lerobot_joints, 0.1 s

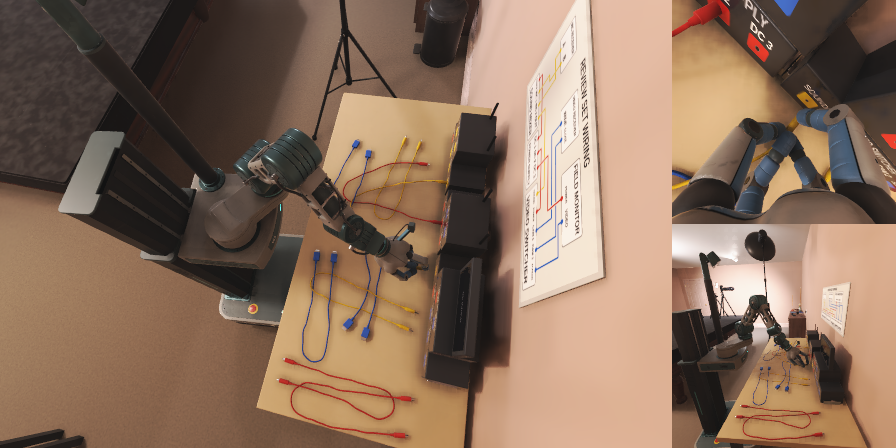R joints -49 82 34 122 -16 -11 65, 611 -52 33, 61 -7 -79, -11 -99 0, 2, tips 0 -10 158, 36 0 159, 0 11 158, 7 0 143. Torso joints 574. Base. Camera 506 -336 1064, -13 36 -92, 99 11 -10
{"j1.pos": -48.9, "j2.pos": 82.0, "j3.pos": 33.9, "j4.pos": 122.5, "j5.pos": -16.3, "j6.pos": -11.0, "j7.pos": 65.3, "grip.pos": 1, "thumb_x.pos": 0.0, "thumb_y.pos": -9.7, "thumb_z.pos": 158.0, "index_x.pos": 36.0, "index_y.pos": 0.0, "index_z.pos": 159.2, "middle_x.pos": 0.0, "middle_y.pos": 11.3, "middle_z.pos": 157.5, "ring_x.pos": 7.0, "ring_y.pos": 0.0, "ring_z.pos": 142.6, "t1.pos": 574.4, "forward.pos": 0.0, "left.pos": 0.0, "turn_left.pos": 0.0}

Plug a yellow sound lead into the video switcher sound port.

{"j1.pos": -48.6, "j2.pos": 81.4, "j3.pos": 35.1, "j4.pos": 121.8, "j5.pos": -16.2, "j6.pos": -11.6, "j7.pos": 65.5, "grip.pos": 0, "thumb_x.pos": 0.0, "thumb_y.pos": -1.6, "thumb_z.pos": 153.8, "index_x.pos": 35.5, "index_y.pos": 0.0, "index_z.pos": 159.2, "middle_x.pos": 0.0, "middle_y.pos": 3.0, "middle_z.pos": 153.3, "ring_x.pos": 7.1, "ring_y.pos": 0.0, "ring_z.pos": 143.4, "t1.pos": 574.5, "forward.pos": 0.0, "left.pos": 0.0, "turn_left.pos": 0.0}
